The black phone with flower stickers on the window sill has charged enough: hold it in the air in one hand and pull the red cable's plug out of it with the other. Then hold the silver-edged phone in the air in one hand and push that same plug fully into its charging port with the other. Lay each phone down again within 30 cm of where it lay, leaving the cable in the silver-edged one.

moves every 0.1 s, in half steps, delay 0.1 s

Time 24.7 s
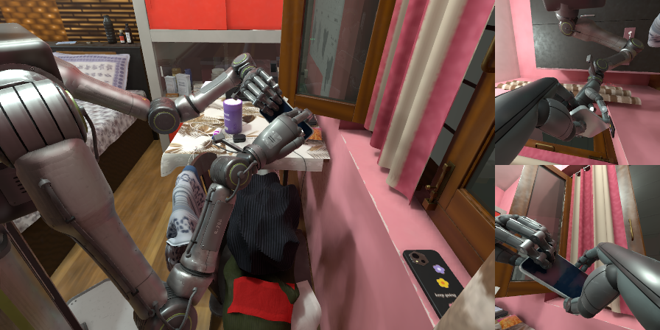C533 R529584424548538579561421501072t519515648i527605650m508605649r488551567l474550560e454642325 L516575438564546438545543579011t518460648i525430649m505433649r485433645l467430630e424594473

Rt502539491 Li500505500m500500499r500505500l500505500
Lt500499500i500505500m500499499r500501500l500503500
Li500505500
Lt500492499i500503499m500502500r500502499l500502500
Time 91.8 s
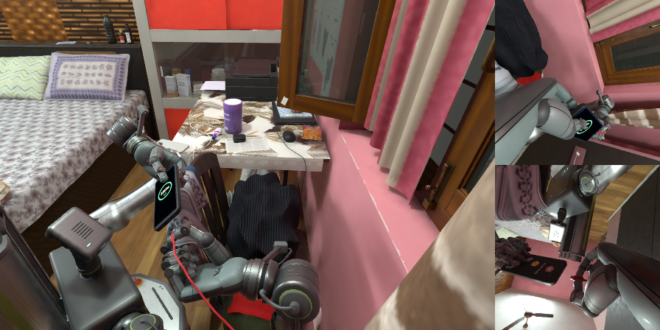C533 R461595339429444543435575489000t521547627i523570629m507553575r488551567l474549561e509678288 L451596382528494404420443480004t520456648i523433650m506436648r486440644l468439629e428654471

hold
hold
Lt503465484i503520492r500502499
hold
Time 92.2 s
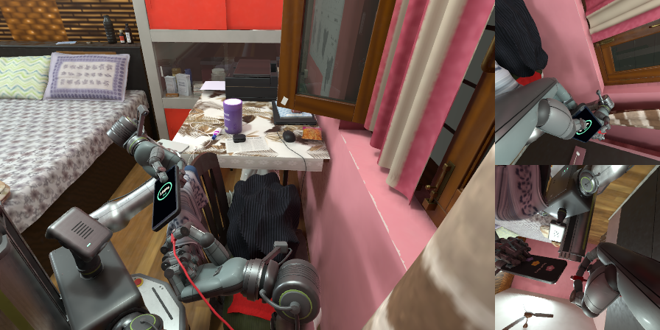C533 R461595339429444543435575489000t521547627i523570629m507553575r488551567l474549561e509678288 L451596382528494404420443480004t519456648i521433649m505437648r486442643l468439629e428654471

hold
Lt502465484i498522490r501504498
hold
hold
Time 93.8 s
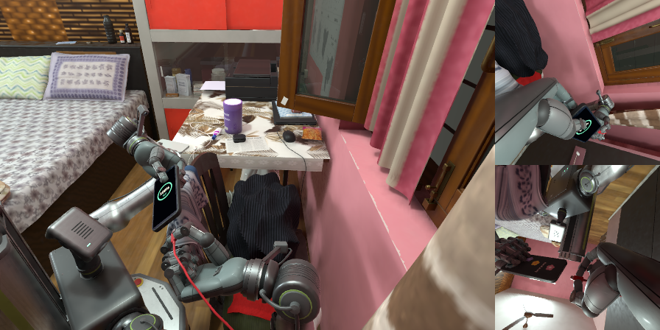C533 R461595339429444543435575489000t521547627i523570629m507553575r488551567l474549561e509678288 L451596382528494404420443480003t519456648i521433649m505437648r486442642l468439629e428654471

Lt499466484i503520491m501508496r500503498
hold
hold
Lt498465484m500507497
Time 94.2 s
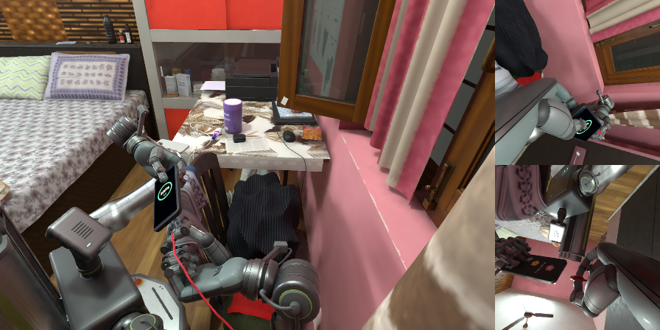C533 R461595339429444543435575489000t521547627i523570629m507553575r488551567l474549561e509678288 L451596382528494404420443480004t519457648i524433649m505437648r486442642l468439629e428654471

hold
hold
L488488521500496500500
L478476545502492501500
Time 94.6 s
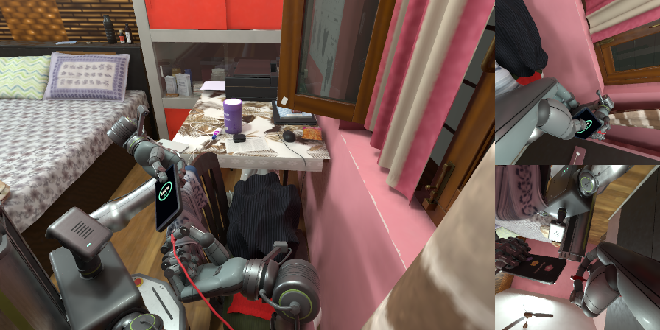C533 R461595339429444543435575489000t521547627i523570629m507553575r488551567l474549561e509678288 L451596382528494404420443480004t519457648i525434649m505437648r486441643l468439629e428654471

L460462579501488503500
L448452602501484503500t498465484i499519492r501506497
L437448616500482504500
L429448620500480504500
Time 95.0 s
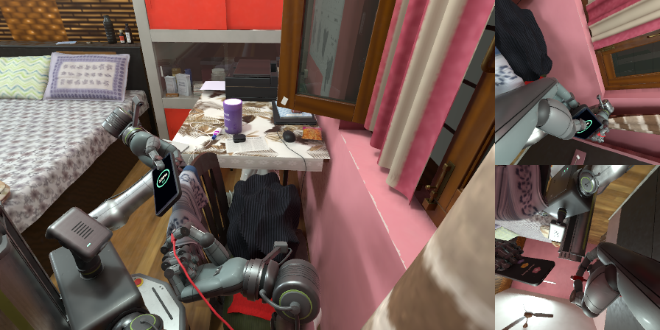C533 R461595339429444543435575489000t521547627i523570629m507553575r488551567l474549561e509678288 L447592392534495406422442475004t519457648i525434649m505437648r486441643l468439629e422649478

L421450618500482504500
L416454616500482504500
L411458616498482504500
L407462614497482503500
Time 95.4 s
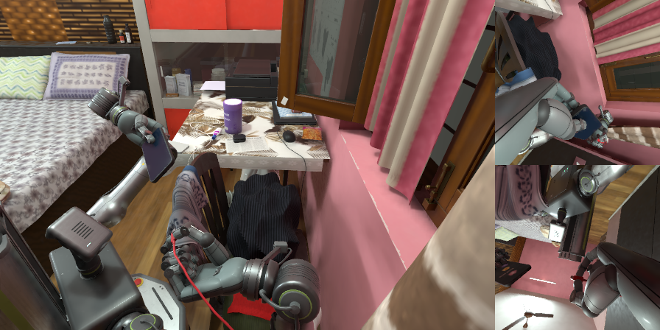C533 R461595339429444543435575489000t521547627i523570629m507553575r488551567l474549561e509678288 L436584411543497410427441467004t519457648i525434649m505437648r486441643l468439629e407640492

L404466613496484505500
L401470609494484504500
L397476607494484504500t497465484r501507496
L396482609494486504500
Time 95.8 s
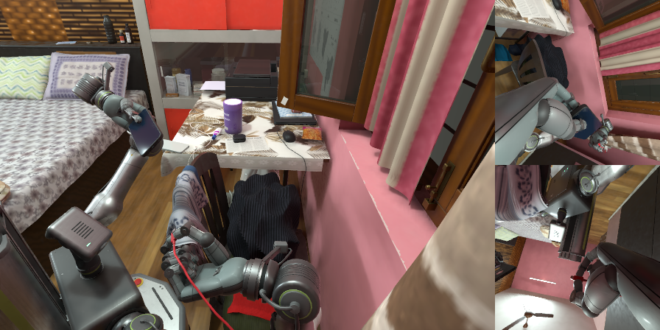C533 R461595339429444543435575489000t521547627i523570629m507553575r488551567l474549561e509678288 L423579430552496415432438461004t519457648i525434649m505437648r486441643l468439629e390635505

L401492614495486502500
L410502618493488501500
L432520623493492501500
L454536628491494500500
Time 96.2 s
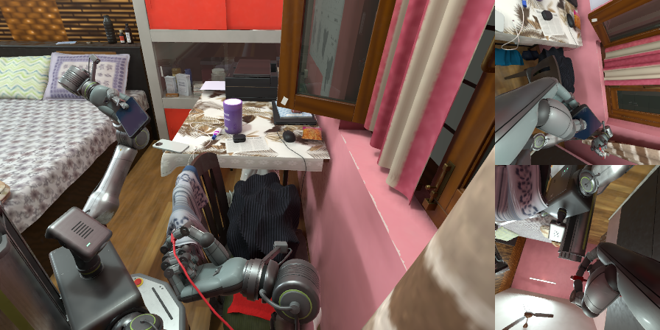C533 R461595339429444543435575489000t521547627i523570629m507553575r488551567l474549561e508678288 L408577449559495419436436458004t519457648i525434649m505437648r486441642l468439629e372636516

L472550632491494500500
L478558633490492502500
L478560633488488503500t496465484
R496498498 L476560632485484504500
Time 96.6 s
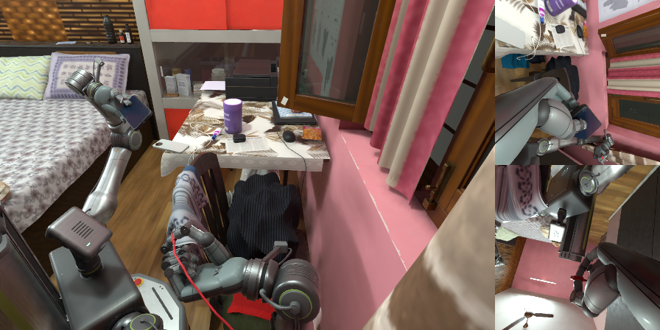C533 R461595339429444543435575489000t521547627i523570629m507553575r488551567l474549561e508678288 L402584470562491422438433459004t519457648i525434649m505437648r486441642l468439629e357647530

L476562632482480505500
L477562630480478506500
L480564629478474510500
L481566627475474511500
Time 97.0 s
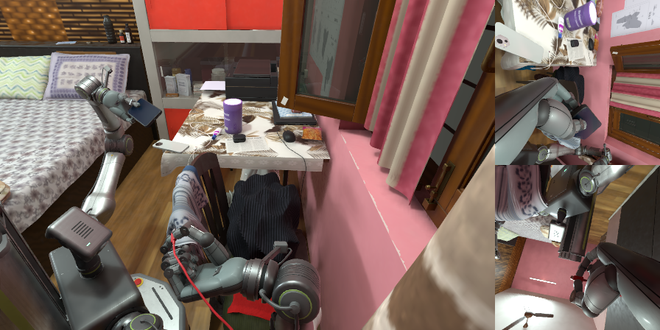C533 R461595339429444543435575489000t521547627i523570629m507553575r488551567l474549561e508678287 L400594491569486429444428459004t519457648i525434649m505437648r486441642l468439629e341661540

L485568627475472511500
L488570626475472511500t495466484r501508495
L491574623475470511500
L494576622475470511500
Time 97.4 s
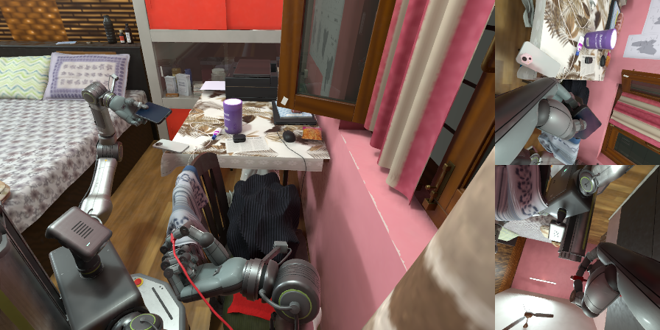C533 R461595339429444543435575489000t521547627i523570629m507553575r488551567l474549561e508678287 L398604512580482442455419462004t518457648i525434649m505437648r485442642l468439629e326673544

L495578618475470511500
L496580617476470514500
L497584615476470514500
L498588613478470514500
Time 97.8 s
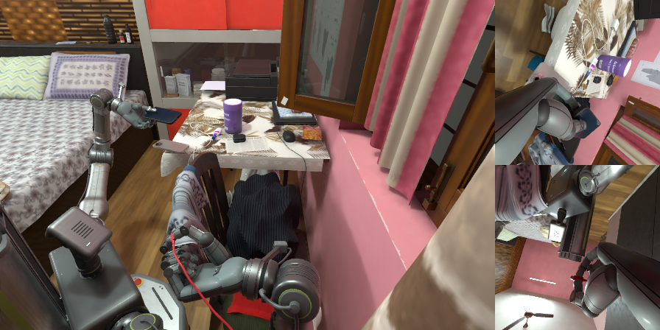C533 R461595339429444543435575489000t521547627i523570629m507553575r488551567l474549561e508678287 L398617533589481458466412467004t518458648i525434649m505437648r485442642l468439629e313682544

L497590610479470513500t495465484i499518493m501506498
L494592607481470513500
L493596604482472512500
L491596599484472512500
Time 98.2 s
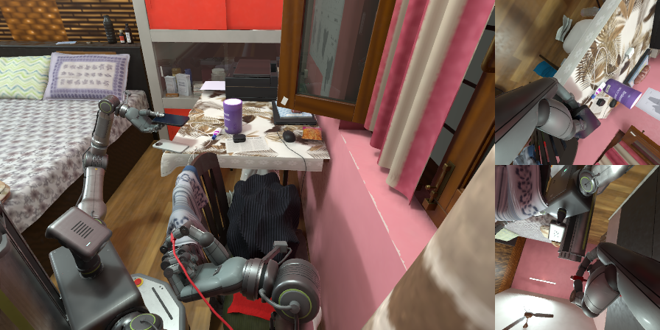C533 R461595339429444543435575489000t521547627i523570629m507553575r488551567l474549561e508678288 L399632551595484475477406473004t518458648i524434649m506437648r485442642l468439629e304688543

L493588584484476511500
L492570567487480510500
L495544541
hold
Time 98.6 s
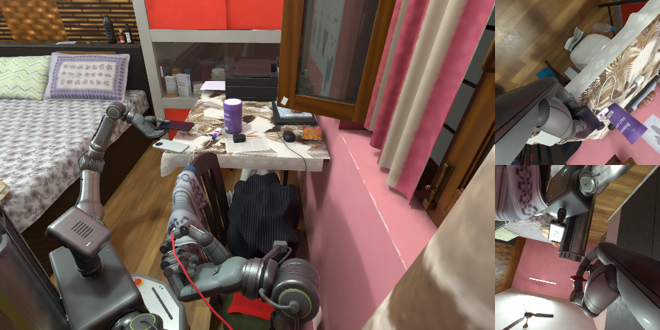C533 R461595339429444543435575489000t521547627i523570629m507553575r488551567l474549561e508678288 L398646567599488489486403479004t518458648i524434649m506437649r485442642l468439629e297692541

L497508507499496502500
hold
L498498499m500505498r502509495
hold
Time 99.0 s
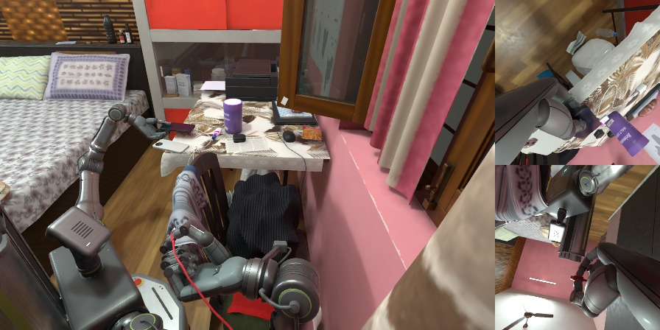C533 R461595339429444543435575489000t521547627i523570629m507553575r488551567l474549561e508678288 L398650570599490493489403480004t518458648i524434649m506437649r485442642l468439629e296693541

L499498497
L499506497
L501518498499498497500
L502532496499496497500
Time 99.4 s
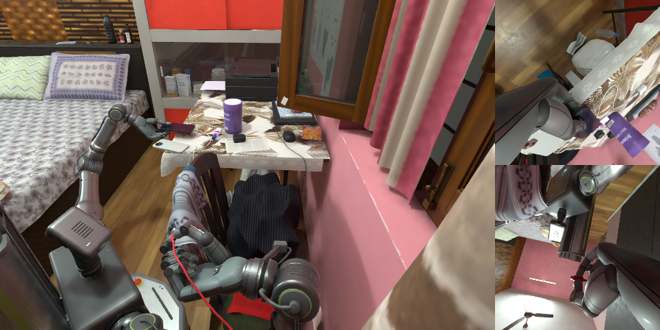C533 R461595339429444543435575489000t521547627i523570629m507553575r488551567l474549561e508678288 L398650570599490493489403480004t518458648i524434649m506437648r485442642l468439629e296693541

L502542496499494497500
L499540497499494497500
L499534497
L499524497
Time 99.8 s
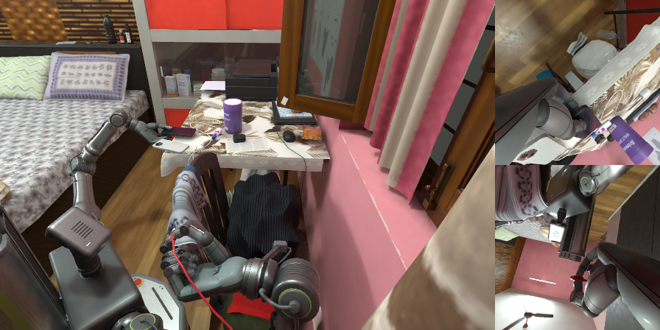C533 R461595339429444543435575489000t521547627i523570629m507553575r488551567l474549561e508678288 L398656570599489496488403480004t518458648i524434649m506437648r485442642l468439629e288692537

L498516499
Lt494465484i499517493r502509494
hold
hold
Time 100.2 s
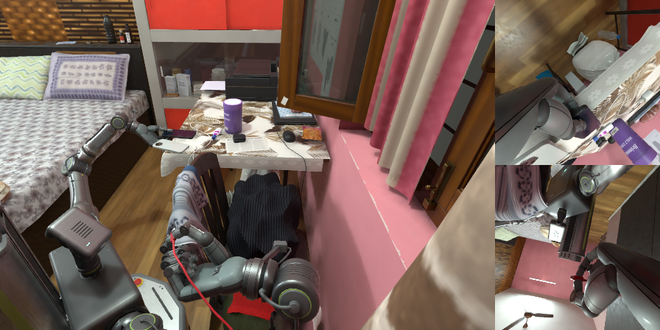C533 R461595339429444543435575489000t521547627i523570629m507553575r488551567l474549561e508678288 L398659570599489496488403480004t518457648i524434649m506437648r485442641l468439629e284691534

hold
hold
hold
L499498497
hold
hold
L499496497
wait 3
Lt497474490i500513495m500504499r502506496
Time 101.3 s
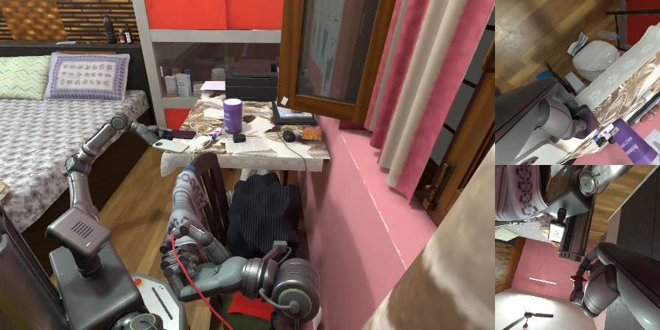C533 R461595339429444543435575489000t521547627i523570629m507553575r488551567l474549561e508678288 L398659569599489496488403480004t518457648i523434649m506437649r485442641l468439629e284690534

Lt498491497i500505498m500501499r501502499
Lt500501500i500499500m500499500r499500500
Lr499499500l500499500
Li500499500m500499500l500498500
Lt499500500i500499500m500499500r500499500
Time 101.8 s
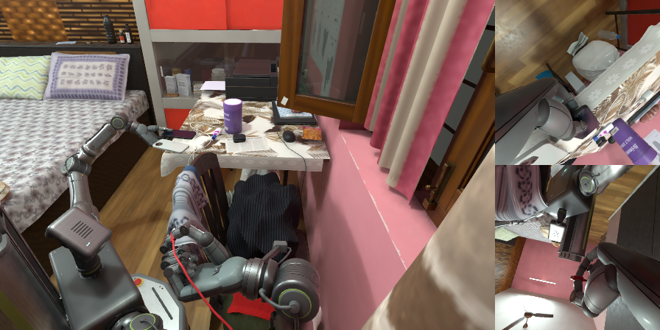C533 R461595339429444543435575489000t521547627i523570629m507553575r488551567l474549561e508678288 L398659569599489496488403480008t518460649i523432649m505435649r484441641l468439629e284690534

Lt499502500i500497500m500497500r500497500l500496500
Lt499505499i500493500m500492500r499490501l500493500
Lt500507499i501489499m500488499r499485502l500489500
Lt500508499i502487499m500486500r501482502l499485501
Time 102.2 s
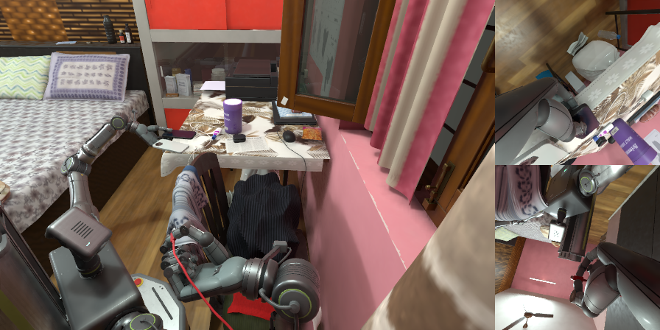C533 R461595339429444543435575489000t521547627i523570629m507553575r488551567l474549561e508678288 L398659569599489496488403480016t517463648i523427649m505430649r484434642l468433629e284690534

Lt501509500i502489500m500488501r502486502l498483501
Li501495501r501491501l500489500
Lm499497500l501493500
Lt500501500i500501500
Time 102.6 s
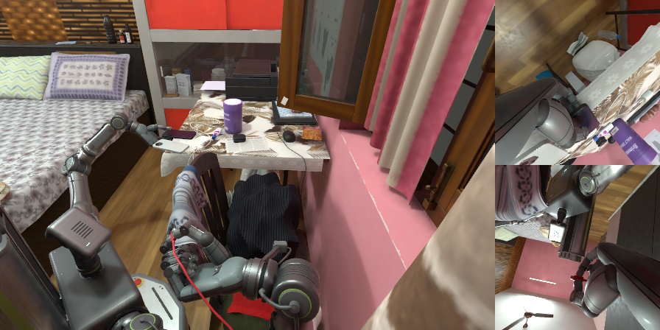C533 R461595339429444543435575489000t521547627i523570629m507553575r488551567l474549561e508678288 L398659569599489496488403480038t518472648i525415649m505416649r485417644l467415630e284690534

hold
hold
Lr500499500
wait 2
L494500495499508502500
L486500492498518505500
L479498488495530511500
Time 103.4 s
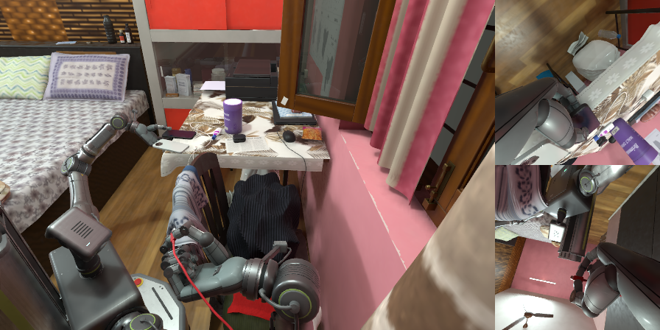C533 R461595339429444543435575489000t521547627i523570629m507553575r488551567l474549561e508678288 L398659569599489495488403481039t518472648i525416649m504416649r485416644l468413630e284690534

L472498483493538515500
L475498472493544515500
L481498459496548514500
L494498436499548513500
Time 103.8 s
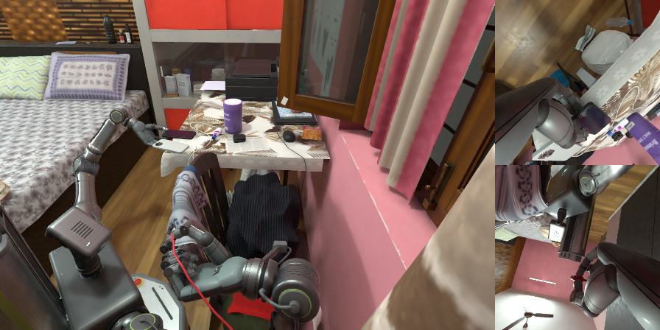C533 R461595339429444543435575489000t521547627i523570629m507553575r488551567l474549561e508678288 L394660565597496475492401486039t518472648i525416649m504416649r485415644l468413630e291694539

L504498418500546509500
L503498409502534505500
L496498411
L490500423500506500500
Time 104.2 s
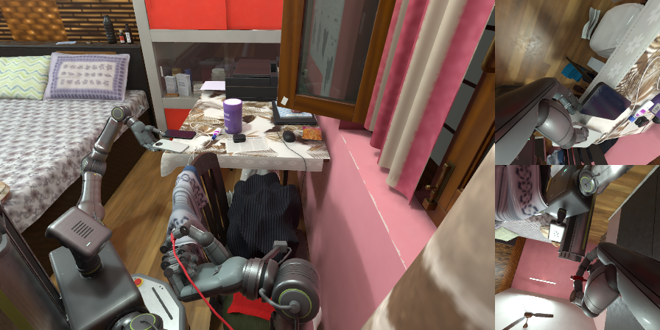C533 R461595339429444543435575489000t521547627i523570629m507553575r488551567l474549561e508678288 L394660552589501454494401488039t518472648i525416649m504416649r485415644l468413630e299696543

L487500440501498498500
L490500463
hold
hold
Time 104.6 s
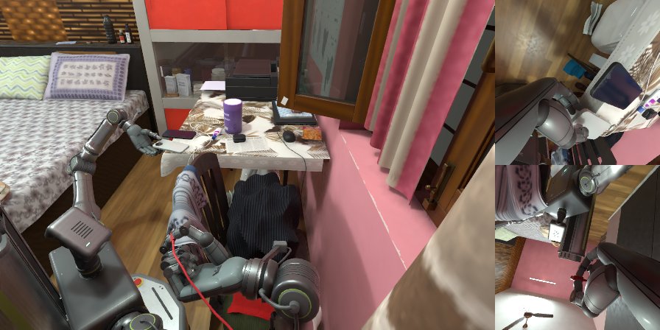C533 R461595339429444543435575489000t521547627i523570629m507553575r488551567l474549561e508678288 L392660543589500454493401487039t518472648i525416649m504416649r485415644l468413630e288691537

hold
L499498497
hold
Lt500498500i500501500m500501500r500501500l500501500
L502498496498500499500t500495500i500505500m500504500r500504500l500504500
L506498496498498499500
L511498494499496497500t500496500i500505500m500504500r500504500l500504500
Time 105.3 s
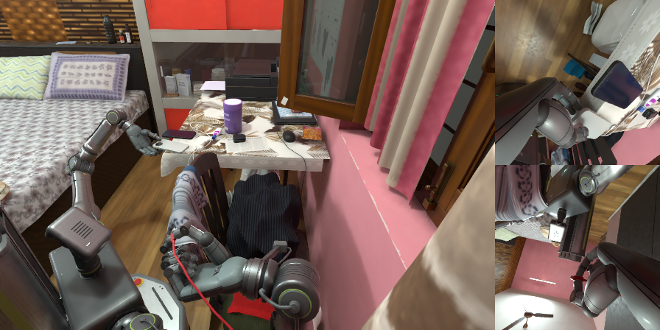C533 R461595339429444543435575489000t521547627i523570629m507553575r488551567l474549561e508678288 L392660543589500454493401487035t518471648i525417649m504417649r485417644l467414630e287691536

L516498494499496497500t500497500i500504500m500504500r500504500l500504500
L518498493497494497500t500494499i500503499m500501500
L519498491497494497500t499500500i500501500r500500501l500501500
L517500492t500499500i500501500m501500500r500501500l500501500
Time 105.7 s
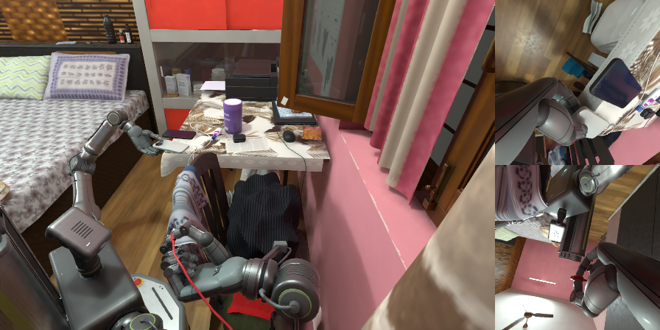C533 R461595339429444543435575489000t521547627i523570629m507553575r488551567l474549561e508678288 L394660542590498456492401488025t518466648i525423649m504422649r485422644l467420630e288691537

L514498493499496497500t501492498i500505499m500503499
Lt500500501i500500501m500501500
Lt500499500i500501500
L503498497501500498500t499505501i500496501m500500501
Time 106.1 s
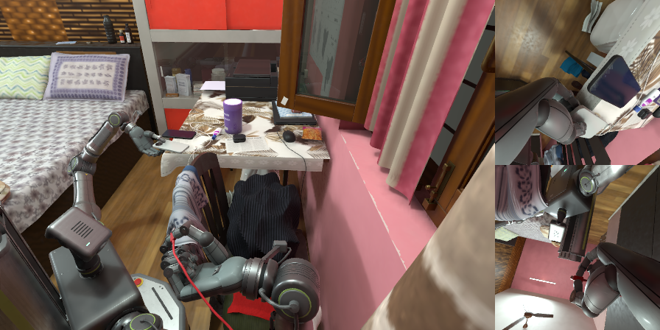C533 R461595339429444543435575489000t521547627i523570629m507553575r488551567l474549561e508678288 L397660542591497458492401489018t519461647i525427648m505423648r485423644l467420630e289692537

hold
Li501495501
hold
Lt500498500i501497501m500502500r500501500l500502500
Lt500495500i500501501m500505500r500504500l500506500
Lm500505500
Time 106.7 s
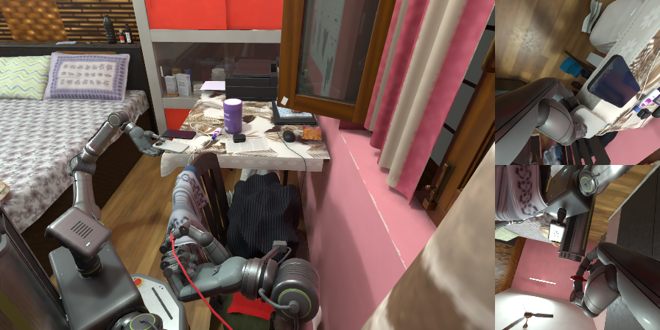C533 R461595339429444543435575489000t521547627i523570629m507553575r488551567l474549561e508678288 L397660541591497459491401489023t518465648i525426648m505423649r485423644l467421630e288692537

Lt500496500i500502501m500505500r500504500l500506500
Lt500496500i501503501m500505500r500504500l500506500
Lt500501500i501504500m500505500r500504500l500506500
Lt500501500i500505500m500505500r500504500l500506500
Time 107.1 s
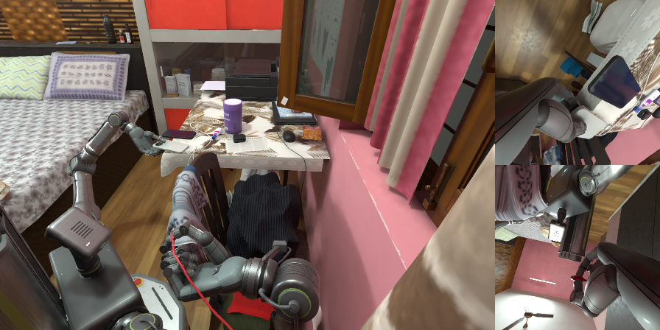C533 R461594339429444543435575489000t521547627i523570629m507553575r488551567l474549561e508678288 L396660542591497459492401489014t518461648i524428649m505430649r485428644l467429630e288692537

Li500505500m500505500r500505500l500506500
Li500504500m500506500r500505500
L504496495i500505500r500505500
Li500505500m500501500r500505500
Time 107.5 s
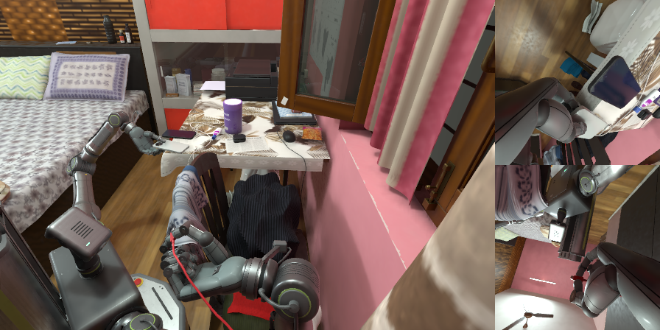C533 R461594339429444543435575489000t521547627i523570629m507553575r488551567l474549561e508678288 L397660542591497459492401489009t518462648i525433649m505436650r485434644l467436630e288692537

Lt501485496i500506498m500504498r500506500l500502500
Lt503472490i500512494m501507496
Lt504462484i499518491m501510494
Lt504465484i499519491r501505498
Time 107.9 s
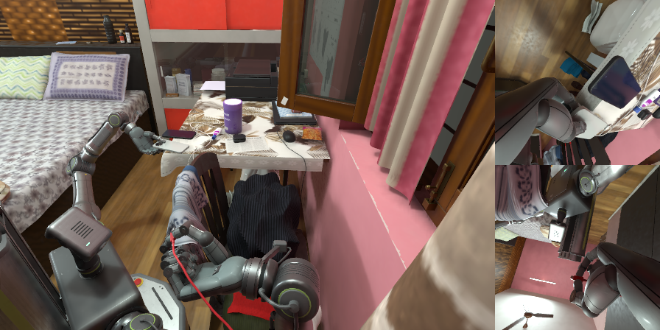C533 R461594339429444543435575489000t521547627i523570629m507553575r488551567l474549561e508678288 L397660542591497459492401489005t518459648i525435649m505437649r485440645l467438630e288691537

Lt504465484i498520491m501512494r502506497l501501500
hold
Lt503465485
hold
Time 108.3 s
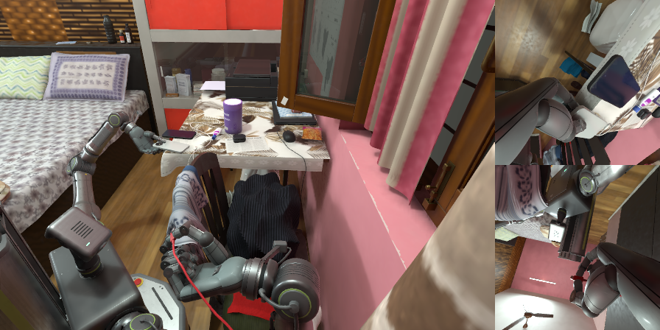C533 R461595339429444543435575489000t521547627i523570629m507553575r488551567l474549561e508678288 L397660541591497459491401488004t519458647i521435649m506438649r485441644l467439630e288692537

Lr500503498
hold
L502498496
L501488498
L501474498
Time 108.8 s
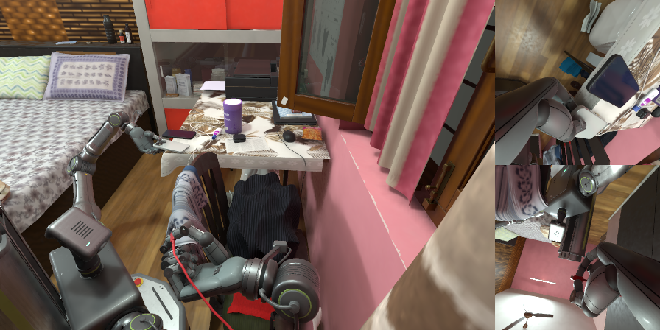C533 R461595339429444543435575489000t521547627i523570629m507553575r488551567l474549561e508678288 L397660541591497459491401488004t519458648i520436648m506438649r485441644l468439630e288692537

L501452498
L501436494t501469487m500511495r501501500
L506428483502506495500t501468486i504521491
L513428466507512490500t501466484i503522490m500511494r500501500
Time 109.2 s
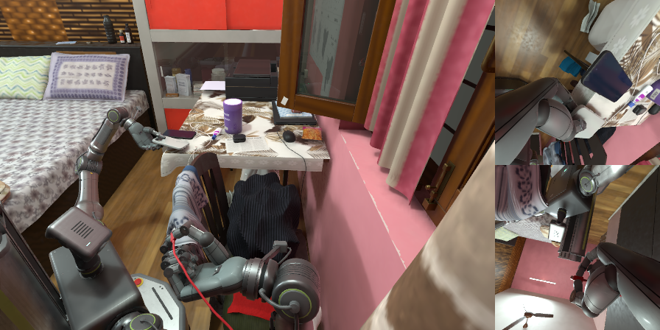C533 R461595339429444543435575489000t521547627i523570629m507553575r488551567l474549561e508678288 L397653541591497458491401488003t519458648i520435649m505438649r486442643l468439630e295693541

L523422444514520482500i500521491
L528412423521526479500t499463483i492512494m501511494r500505497
L532404409524528476500
L531400400524530476500t500464484i497517492r501503499
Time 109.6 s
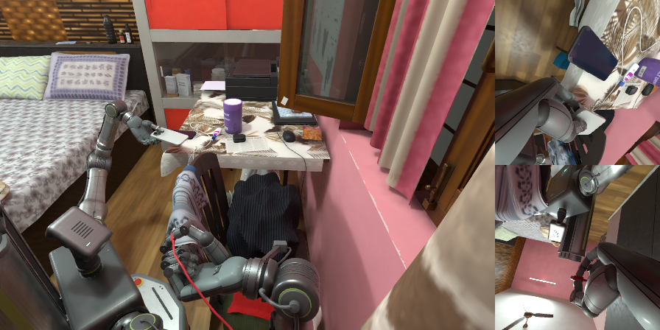C533 R461595339429444543435575489000t521547627i523570629m507553575r488551567l474549561e508678288 L400640532586493449482403482004t520458647i526435649m504438649r485441644l468439630e308691545

L529404395524530476500t499466485i498522491
L528406392525530478500
L526410387525528478500
L525412384525528478500
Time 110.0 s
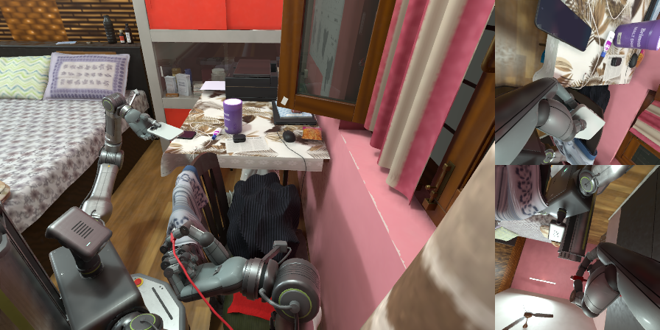C533 R461595339429444543435575489000t521547627i523570629m507553575r488551567l474549561e508678288 L405625515575492434467410473004t520457647i523434650m505438649r486442644l468439630e325684547

L524416382524526480500
L523422379523526482500
L525426375523524482500
L524428373521522483500
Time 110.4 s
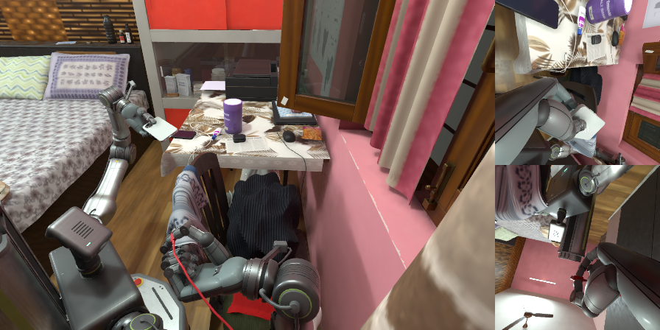C533 R461595339429444543435575489000t521547627i523570629m507553575r488551567l474549561e508678288 L408612496564494423453418467004t520457647i523434650m505438649r486442644l468439630e342674545

L522430372518520484500t499467485i500523490
L520432371515516487500
L518430372511512490500
L513428372508510492500
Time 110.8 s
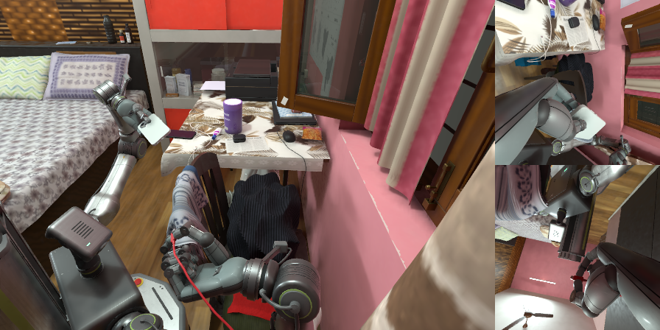C533 R461595339429444543435575489000t521547627i523570629m507553575r488551567l474549561e508678288 L412602475555498417444426464004t520458647i525434650m505438649r485441644l468439630e359662538

L509426372505508494500t498466485i498521491
L504426373504506495500
L510432371502506495500
L519440368502508495500
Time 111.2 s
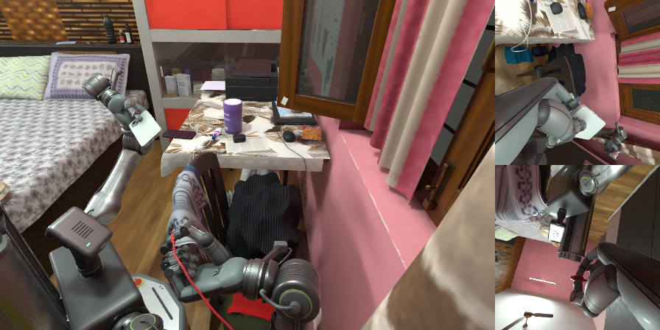C533 R461595339429444543435575489000t521547627i523570629m507553575r488551567l474549561e508678288 L413590454551500414440429464004t519458648i524434650m505438649r485441644l468439630e373648526

L536456369502510495500
L549468371503512493500
L562484372503512493500i499522490
L569494375502514490500
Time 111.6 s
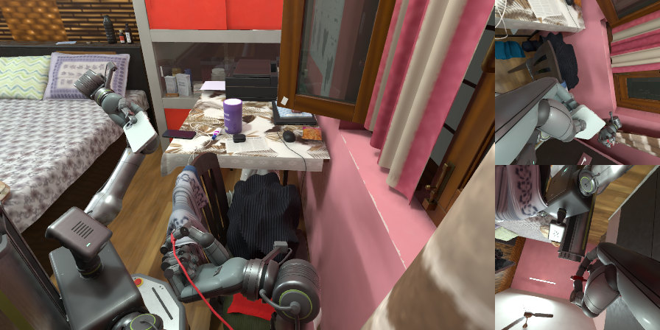C533 R461595339429444543435575489000t521547627i523570629m507553575r488551567l474549561e509678288 L419583433547501412436431466004t519458648i524434650m505438649r485441644l468439630e386638511

L576506378502514490500
L581516383502514490500
R497498501 L582526385500516491500
L584532386498516490500
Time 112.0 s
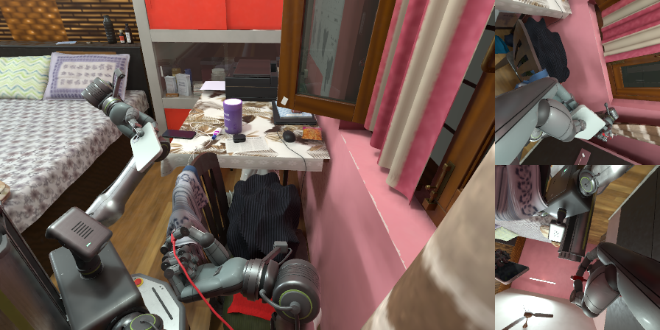C533 R461595339429444543435575489000t521547627i523570629m507553575r488551567l474549561e509678288 L431584413540500408430435470004t519458648i524434650m505438649r485441644l468439630e401637496

L583538388496516489500
L581544392496516489500
L570542402495514491500
L558536414495512491500
